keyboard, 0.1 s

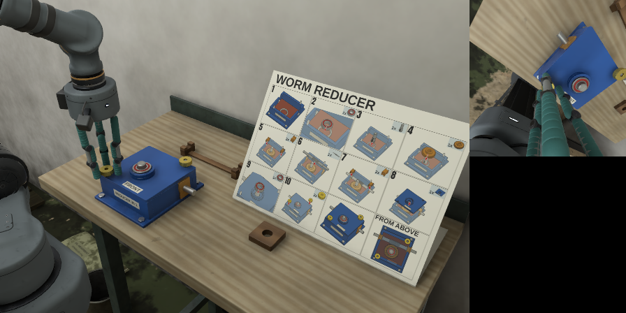R -288 545 809, 0 100 0, 68 0 73, 37. Camera 629, 0 54 84, 100 1 0

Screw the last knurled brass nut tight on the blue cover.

> q12
